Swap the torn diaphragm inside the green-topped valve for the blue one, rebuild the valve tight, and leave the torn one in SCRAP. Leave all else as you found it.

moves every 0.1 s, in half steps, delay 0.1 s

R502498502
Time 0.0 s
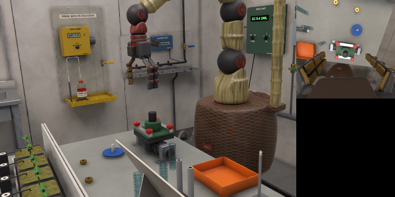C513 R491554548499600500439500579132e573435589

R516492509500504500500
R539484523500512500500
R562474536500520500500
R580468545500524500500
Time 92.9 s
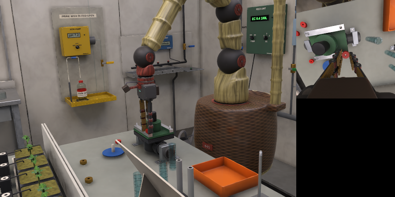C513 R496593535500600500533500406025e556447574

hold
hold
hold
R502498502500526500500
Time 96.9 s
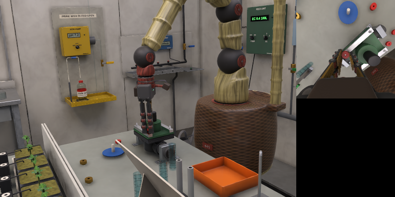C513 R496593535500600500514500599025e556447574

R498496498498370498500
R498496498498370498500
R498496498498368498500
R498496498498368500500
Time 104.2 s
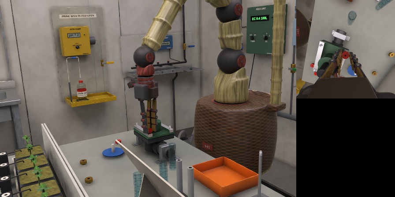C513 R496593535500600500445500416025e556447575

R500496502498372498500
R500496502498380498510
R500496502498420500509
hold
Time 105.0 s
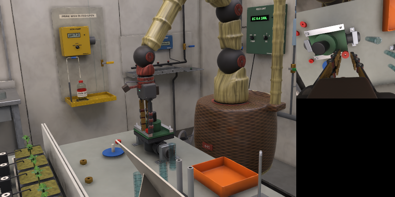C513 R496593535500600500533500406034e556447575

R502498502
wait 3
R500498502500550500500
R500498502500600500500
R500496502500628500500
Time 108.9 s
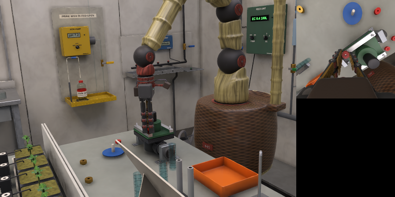C513 R496593535500600500502500600025e556447575

R498498502500372498500
R498498502500370498500
R498496500498370498500
R498496500498370500500
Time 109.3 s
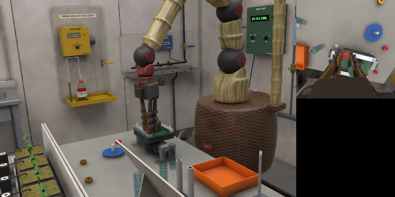C513 R496593535500600501423500564025e556447575

R498496500498372500500
R498496500498370500500
R498496500498370498500
R498496500498370498500
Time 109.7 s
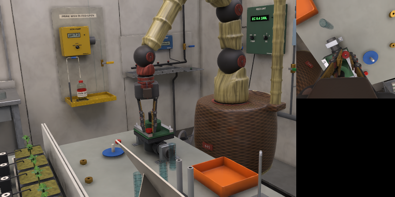C513 R496593535500600501402500480025e556447575

R500496500498372498500
R500496500498372500500
R500494500498370500500
R500492500498370500500
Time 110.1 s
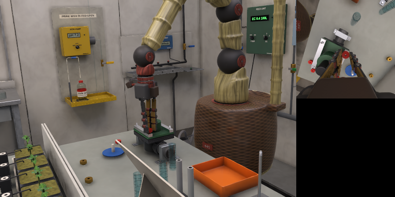C513 R496593535500600500454500411025e556447575

R500490500498378498500
R500490500498420498500
R500490500498466500500
hold
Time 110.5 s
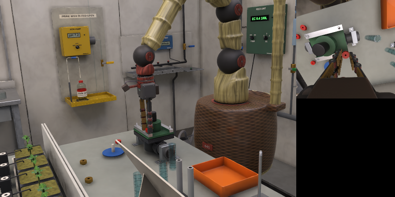C513 R496592535501600500531500405025e556447575

hold
R502486502
R500470502500506500500
R499440504500536500500
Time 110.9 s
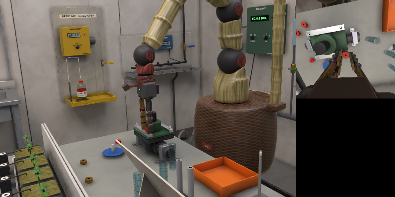C513 R496591535500600500533500406025e557447575

R496416513500570500500
R488414539500598500500
R477430568500610500500
R463460599502618500500
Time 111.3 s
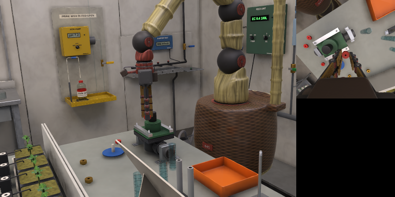C513 R495579536499600500502500400025e564441581

R453484622502618500500
R450498635502620500500
R450498637502620500500
R452498638504620499500
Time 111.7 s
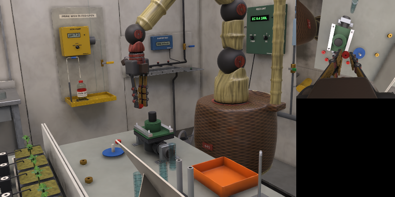C513 R486572560500600499422499437025e564439589

R452500636504618499500
R453504632504618499500
R456512623504618501500
R465538599504620501500
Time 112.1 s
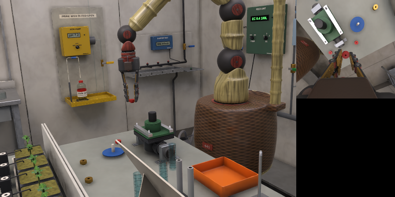C513 R477573587501600499401501515025e559440597

R475570568504620501500
R491606535504618499500
R498628513504618499500
R504636501502616502500
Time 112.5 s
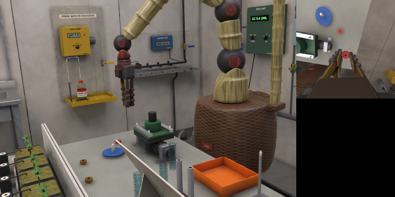C513 R471585602501600499444501583025e548446601

R504632499502610502500
R506610499500590502500
R506584499500566502500
R506554499501536504500
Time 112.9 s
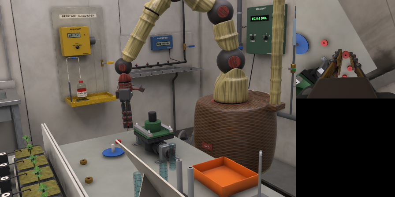C513 R471611603501600500515500599025e533458602

R506536499500514502515
R504516499
hold
R502498500
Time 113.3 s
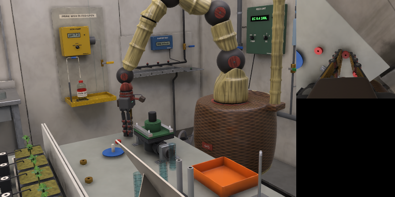C513 R471620603500600500531500595025e528463602

hold
hold
hold
hold
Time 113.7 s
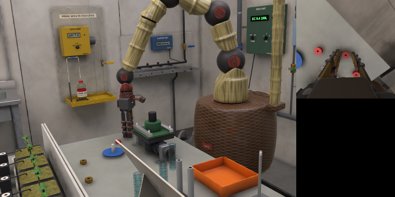C513 R471620603500600500531500595040e528463602

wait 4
R504496497
hold
hold
hold
R504478499
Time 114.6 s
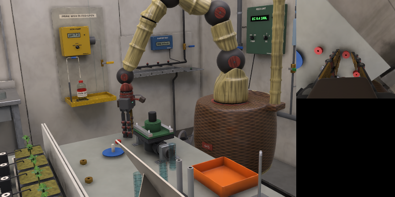C513 R471620602500600500531500595040e528463602

R504454499500498500503
R502422500500492500500
R502400500500484500507
R500374500500476500500
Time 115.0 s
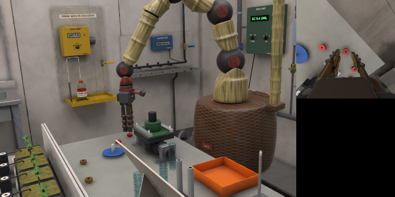C513 R471613602500600500529500596040e533459602

R502358500500470500511
R506354491500468500500
R516364476500468498500
R537402441500466498500
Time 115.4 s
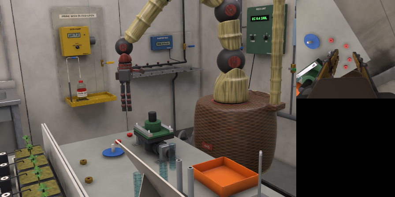C513 R472583601499600500508500600051e549446601

R557440409500466498500
R572474383500466498500
R579488374500468498500
R582498371500468498500
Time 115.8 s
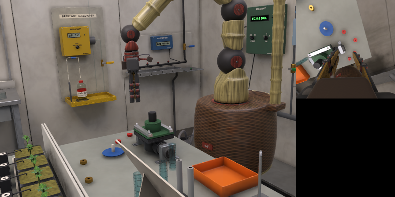C513 R483572582499600500485500599051e563439597

R579500376500470498500
R570504392498472498500
R556512413498476498500
R536536448498480498500
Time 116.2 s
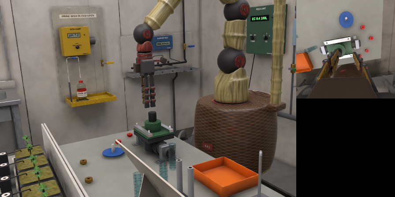C513 R497573559499600501465499594051e571438591

R518558476498484498500
R505562495
R502548500496496499473
R500524502
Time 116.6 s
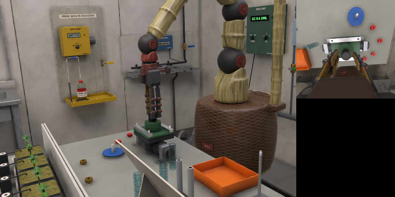C513 R500583553500600501457499590051e567440586

hold
hold
hold
hold
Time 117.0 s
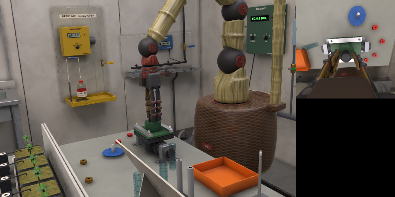C513 R500586553500600499457501590045e565441586

hold
hold
hold
hold
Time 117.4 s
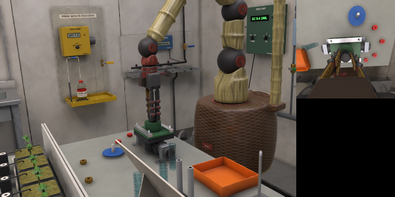C513 R500586554500600500457500590032e565441586

hold
R502498500500500500490
hold
hold
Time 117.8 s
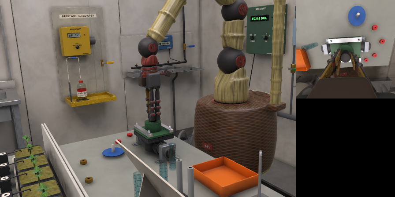C513 R500586554500600500456500590032e565441586

hold
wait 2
R502478500
R502458500
R500440500
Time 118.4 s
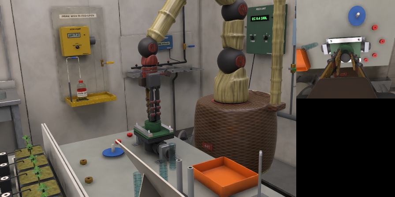C513 R500585554500600500456500590032e566441586

R502440500
R494442489
R481448475
R460466453
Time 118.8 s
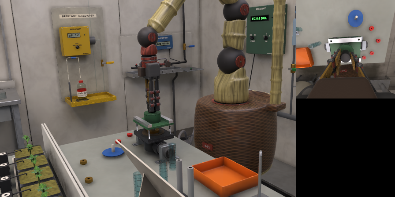C513 R500574553500600500456500590032e572438589

R444486434
R435498421
R432496416
R432494416
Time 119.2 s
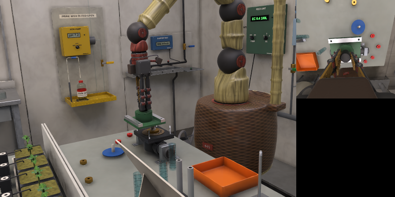C513 R489571541501600501456500590032e563441582

R434492417498500502500
R432492418
R435498419
R445516431
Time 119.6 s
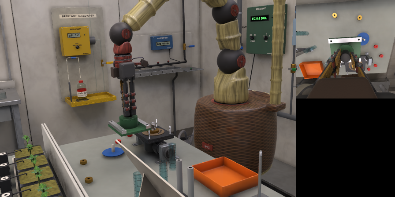C513 R475571523501600501457500590032e551447572

R459538449
R479568476
R493588493
R503602505
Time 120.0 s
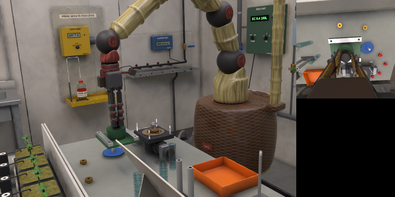C513 R466579512501600500457500590032e541456563

R503602505
R503590505
R503572504
R501548504
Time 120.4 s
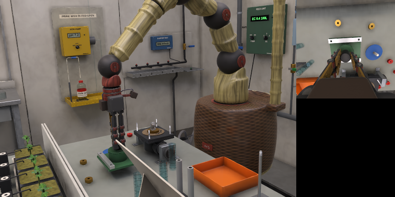C513 R466600512500600500456500590032e534465558

R503532505500500500520
R501514504
hold
hold
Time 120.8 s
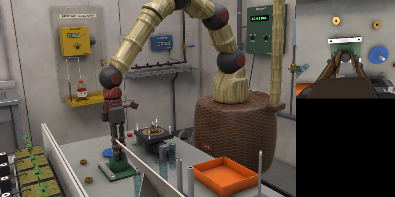C513 R466608512500600500456500590032e531469557

hold
R503498504
hold
hold
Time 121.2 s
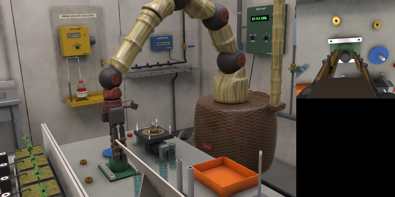C513 R466608512500600500457500590052e531469557

hold
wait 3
R499496504
hold
hold
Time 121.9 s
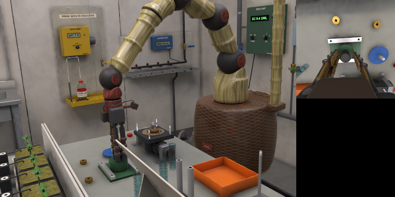C513 R466608512500600500457500590052e531469557

hold
R502478502
R500460502
R500444502
R501444504500500500511
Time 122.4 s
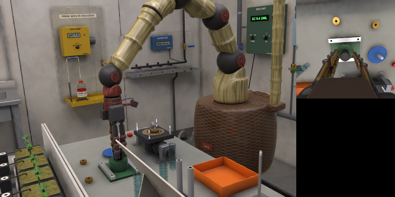C513 R466605512500600500456500590052e532467558

R503430505
R508420511500500500514
R528424535
R551444563
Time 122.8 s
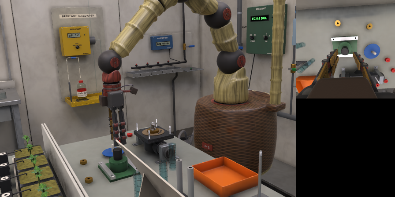C513 R466591513500600500456500590057e537460561

R571468590
R582486602
R585496607
R585498605
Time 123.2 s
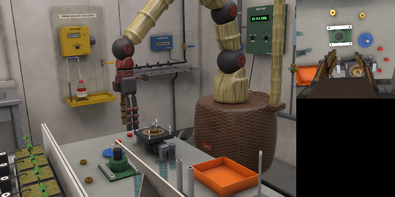C513 R479584528500600500457500590066e549449572

R579498600
R574500591
R555504569
R535508544
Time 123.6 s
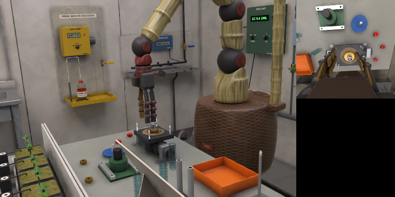C513 R495584548499600499456500590066e563442584

R516508519
hold
R500498502
hold
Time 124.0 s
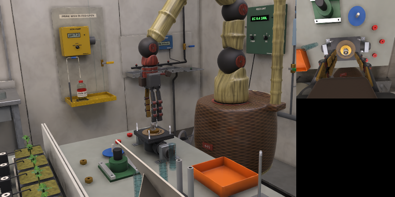C513 R500586553500600500456500590066e565442586

hold
hold
hold
hold
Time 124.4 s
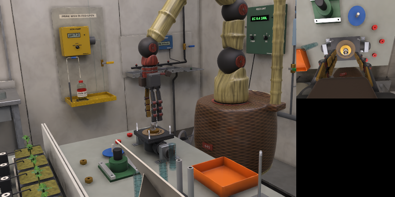C513 R500586554500600500456500590066e565441586

R500516502
R501534504
R503550504
R502548502
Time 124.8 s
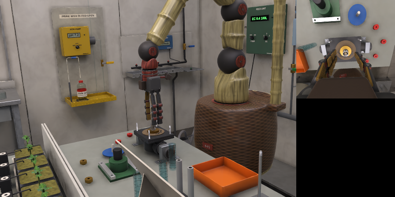C513 R500590554500600500456500590066e563443585

R505540503
R503526504
R503514504
hold
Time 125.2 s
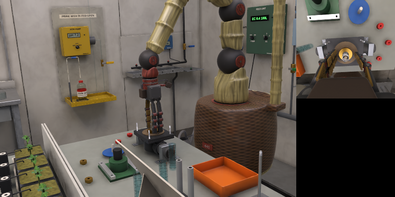C513 R500598554500600500456500590066e558446582

hold
R500496502500500500476
hold
hold
hold
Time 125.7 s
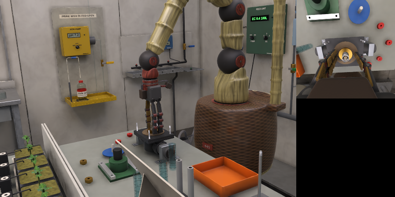C513 R500599554500600500456500590064e557447582

hold
hold
hold
hold
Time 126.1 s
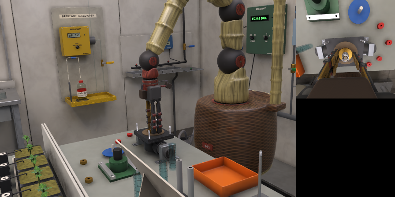C513 R500599554500600500456500590048e557447582

R500496502498500500492
hold
hold
hold
